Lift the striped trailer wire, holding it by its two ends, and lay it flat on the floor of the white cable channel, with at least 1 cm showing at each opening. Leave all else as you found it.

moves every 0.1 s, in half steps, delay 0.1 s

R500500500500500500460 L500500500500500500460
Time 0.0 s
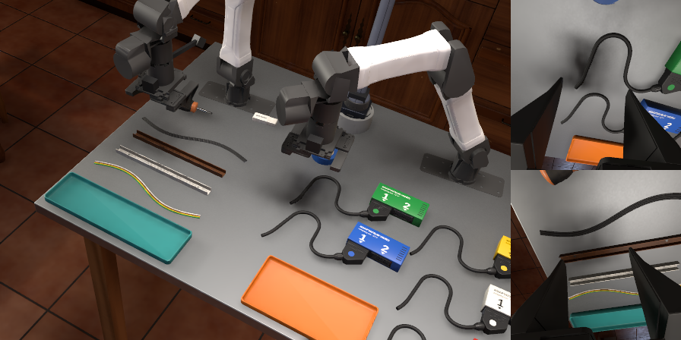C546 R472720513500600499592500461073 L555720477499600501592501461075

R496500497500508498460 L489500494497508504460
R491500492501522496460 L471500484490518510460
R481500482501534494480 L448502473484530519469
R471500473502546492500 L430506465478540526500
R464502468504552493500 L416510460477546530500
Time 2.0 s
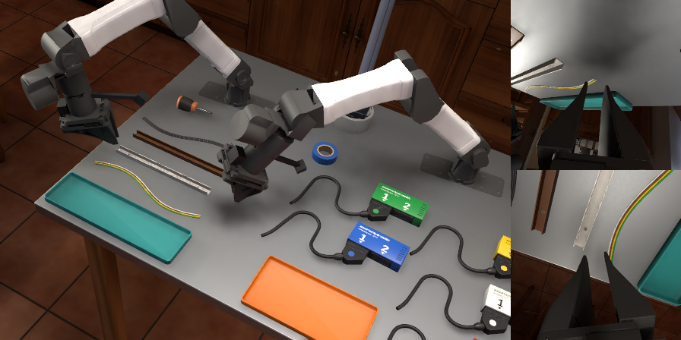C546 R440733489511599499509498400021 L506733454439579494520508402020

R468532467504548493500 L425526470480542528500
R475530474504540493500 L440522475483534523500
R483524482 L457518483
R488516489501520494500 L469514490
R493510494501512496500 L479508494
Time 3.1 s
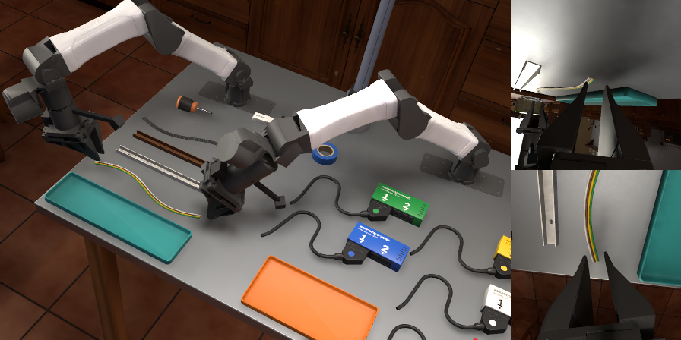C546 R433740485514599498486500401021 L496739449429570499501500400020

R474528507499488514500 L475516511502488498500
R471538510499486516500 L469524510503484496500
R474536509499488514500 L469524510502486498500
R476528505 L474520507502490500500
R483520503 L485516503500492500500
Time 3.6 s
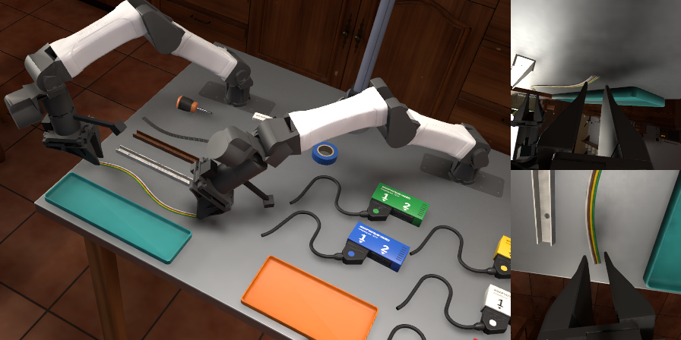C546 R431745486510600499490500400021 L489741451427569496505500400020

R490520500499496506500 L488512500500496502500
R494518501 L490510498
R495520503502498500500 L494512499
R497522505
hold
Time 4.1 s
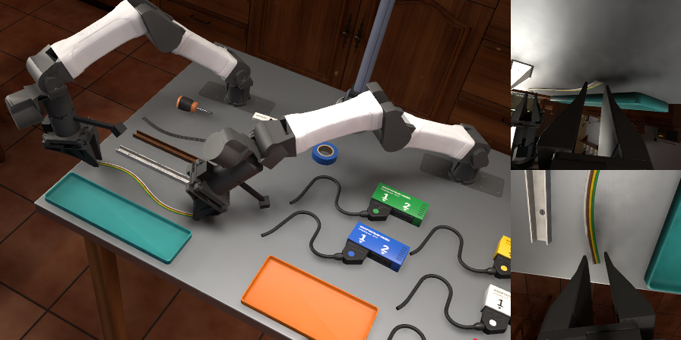C546 R431747486509600498491499400021 L488742451427568496506500400020

hold
R495518505504498503497 L498506498500498502497
L498506498500498502496
hold
R494518509505498503497 L496506497500498500497
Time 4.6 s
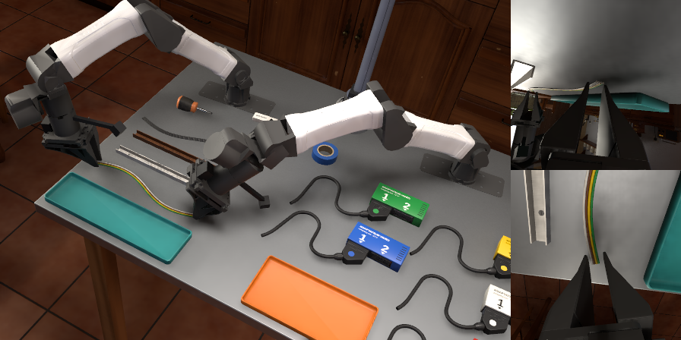C546 R431747486509599497491498400018 L488742452427568496506500400016

hold
L498508498500498500497
hold
R494518507 L504508499500498498497
hold
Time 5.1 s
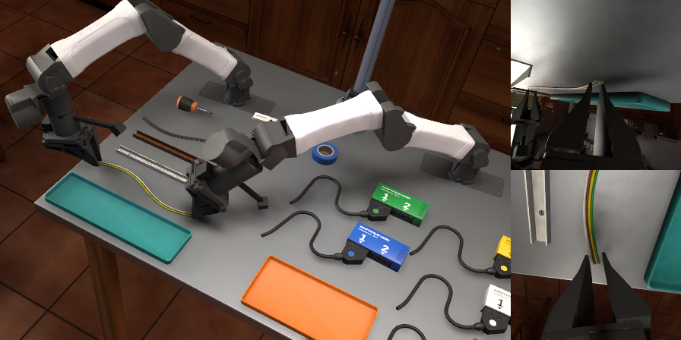C546 R431747486509600497491498400016 L487742451426567496506500400005

L504508499498496498497
hold
R494518507505498503497 L505508497499496496506
R494518507505498503496
L505508497501498496497
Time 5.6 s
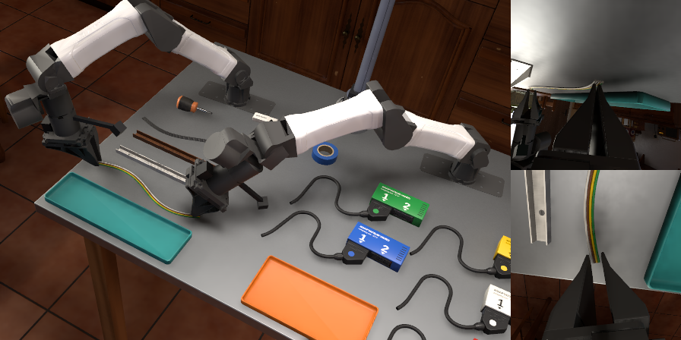C546 R431747486509600497491498400013 L487742451425567495506499400002

L506510499
L506510501501498496506
hold
hold
L504508499500498498497
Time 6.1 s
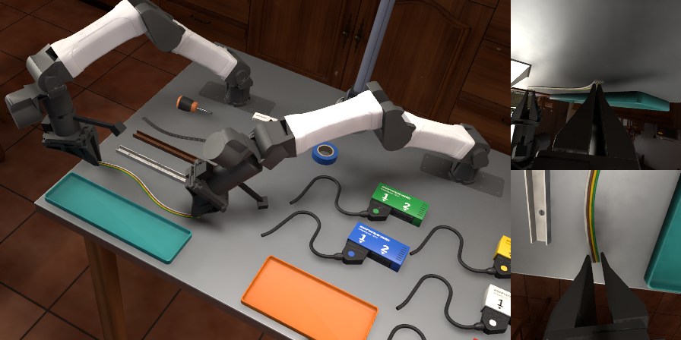C546 R431747486509600497491498400013 L487742451426567495506499400002

hold
L504508499500498498505
L506508499501498496500
hold
hold
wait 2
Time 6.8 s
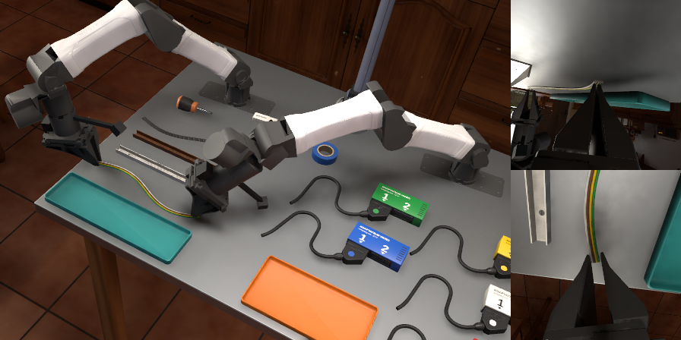C546 R431747486509600497491498400013 L487742451426567495506500400002

hold
hold
hold
hold
hold
hold
hold
hold
hold
hold
hold
hold
hold
hold
hold
hold
R494518507505498503497
R494518507505498503496
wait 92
R494518507506498501497
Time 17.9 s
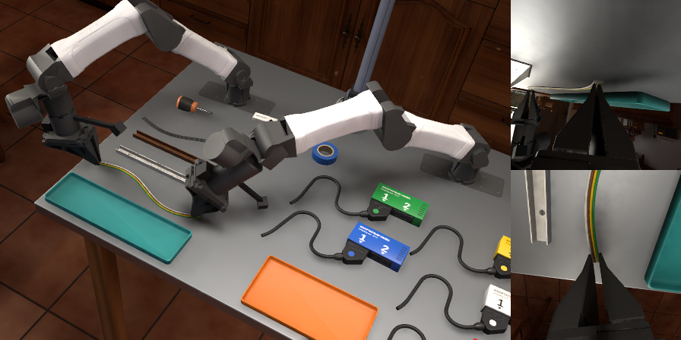C546 R431747486509600497491498400009 L487742451426567495506500400002

hold
hold
R494514507
R494510507505498503500
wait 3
R498498510506498501500 L511498506501504494500
R503484513508502500500 L518486512502510492500
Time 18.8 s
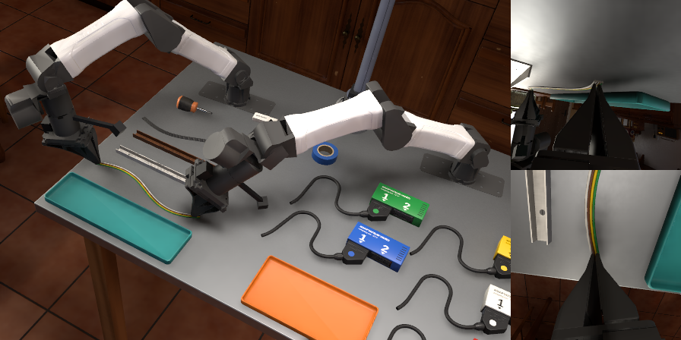C546 R431747486510599497491498400002 L487742451426567495506500400002

R505468517508504500500 L525470519502516492500
R506454522506510499500 L529458527502522492500
R507446526504514501500 L534444534499528494500
R506444530502518502500 L537442536498534498500
R501456533499520506500 L536452542496540499500
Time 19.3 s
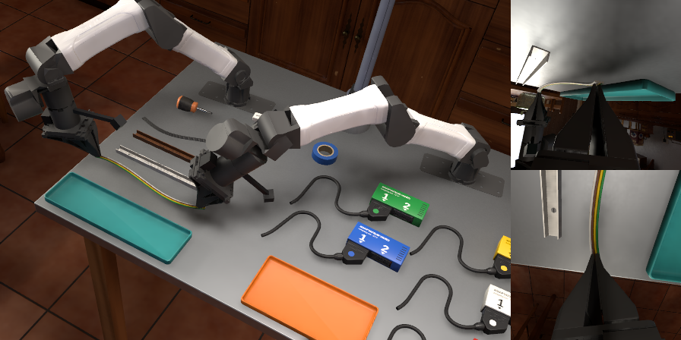C546 R431740489508600498487499401002 L491734454427568502496499400002

R499472535496522509500 L531462547495544503500
R495490532494522511500 L524480550495544503500
R494506529493520513500 L521498547495540503500
R491522525493518513500 L518514543495534503500
R492532521496514511500 L517526534496528501500
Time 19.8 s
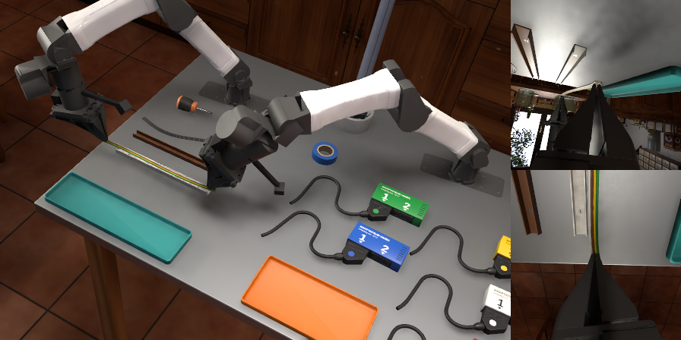C546 R435737497508600496475498403002 L496731463429568518474499403002

R493532515498512508500 L517528526498520500500
R494524509499508506500 L513524515498512500500
R491514504 L509512508498506500500
hold
hold
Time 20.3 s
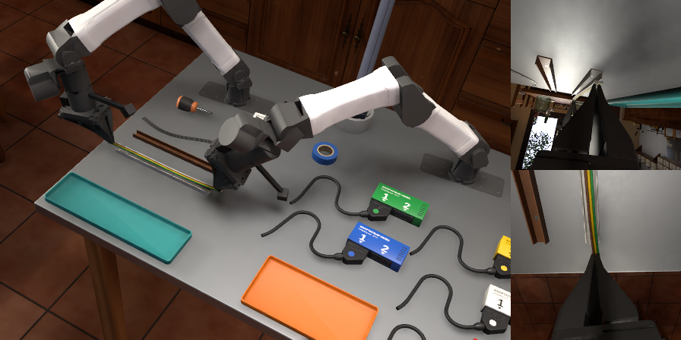C546 R437741500509600496472498404002 L498737467432569524467499406002

hold
R480504500500502510500 L499504496
R475510503501502513500 L497514495498502500500
R474518505 L495522495
R474524507 L497530495498502500500
R480526508 L499532496498500500500
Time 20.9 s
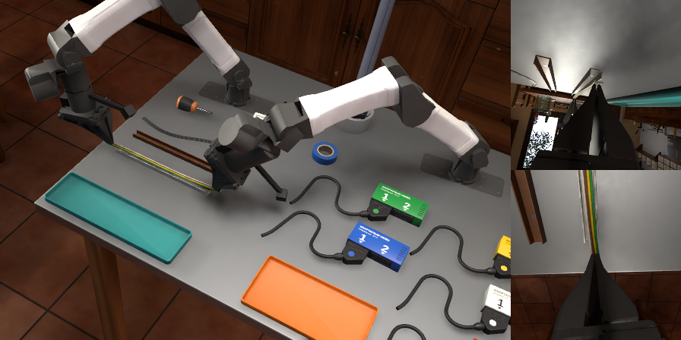C546 R436743500507600496471498404002 L497738467431569524466499406002

R484526507504498509500 L501528494498496500500
R483522505505492507500 L502518492498488502500
R482518500505484507500 L500506490498480502500
R486514497505480505500 L503500495498478502500
R493508496505480503500 L506496499498480500500
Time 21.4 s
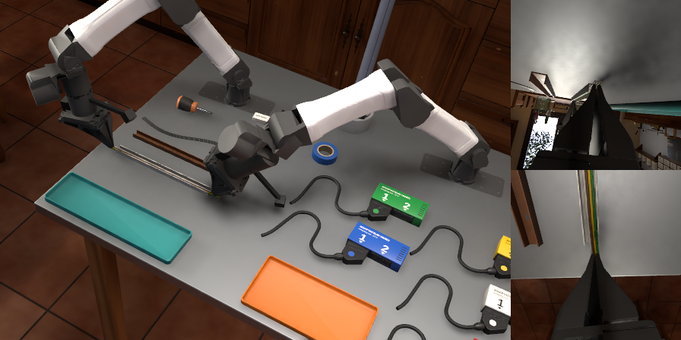C546 R436746500507600496474498404002 L497742467430568522469498405002

R496506497
R496504501 L505500497
hold
L505500495
L500500500500500500500
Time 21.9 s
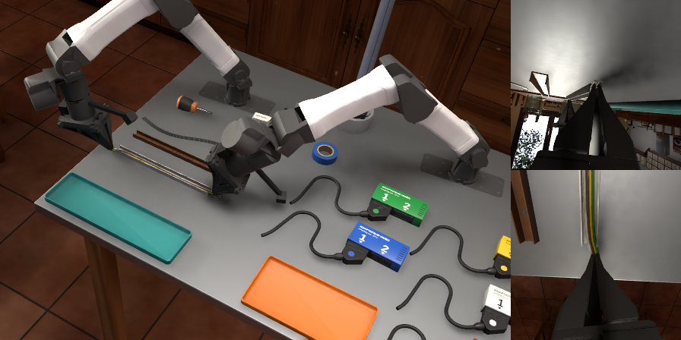C546 R436746499507600498480500402002 L497742468428568518474498403002

hold
hold
hold
R493504503502496502532 L500500500500500500532
hold
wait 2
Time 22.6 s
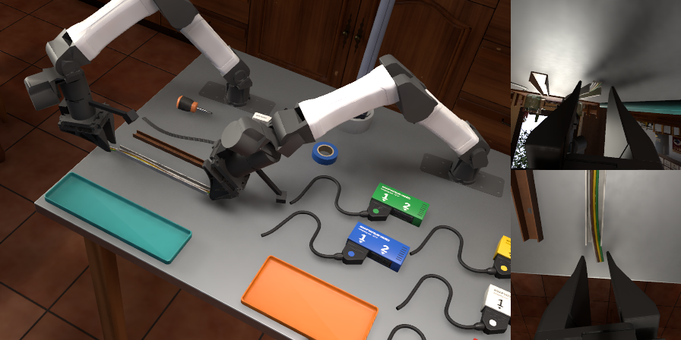C546 R436746500508600500481502402034 L497742468428567518474498404034

L502498498
R494498501498500502500 L509494498501500496500
R498490510499502496500 L517488497501500494500
R497472516 L527474496504502493500
R492456517499500494500 L534458495
R490442518 L534440493
R487432516 L532430492500504500500
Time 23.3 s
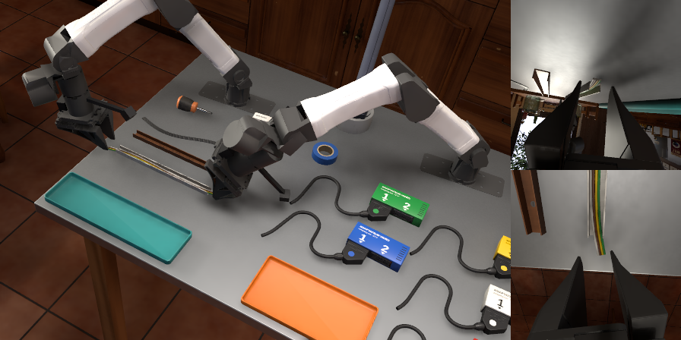C546 R434743502508600499479501402034 L500738466430569518475499403034

R487442512501498494500 L526436493500504500500
R488456508499498496500 L518444493500504502500
R495474505501498496500 L511462496
hold
hold
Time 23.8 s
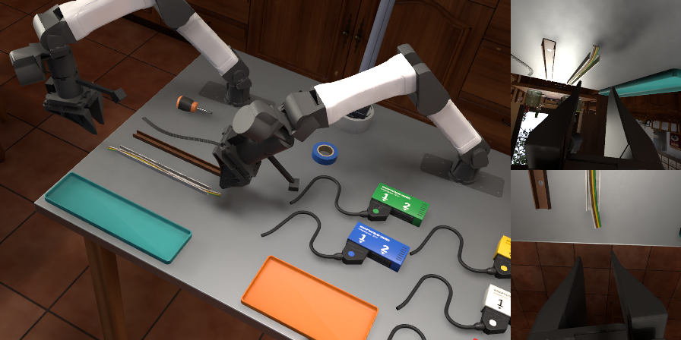C546 R429733503506600498479500402034 L503728464428568518474498403034

hold
hold
R504500503498498498500
L502492502500502502500
hold
hold
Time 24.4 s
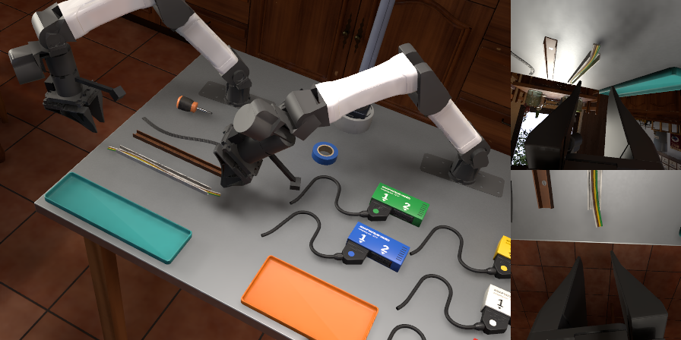C546 R430733503507600499479500402034 L503728464429568518474499403034

hold
hold
hold
hold
hold
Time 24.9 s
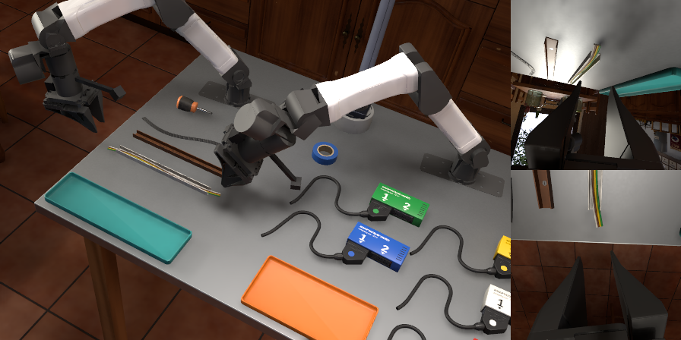C546 R430733503507600499479500402034 L504728464429568518474499403034

hold
hold
hold
hold
hold
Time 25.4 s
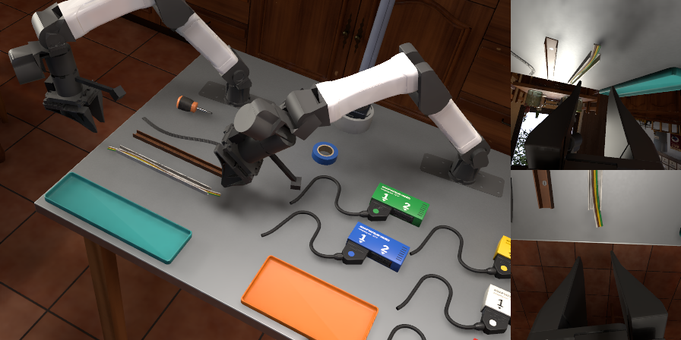C546 R430733503507600499479500402034 L504728464429568518474499403034

done
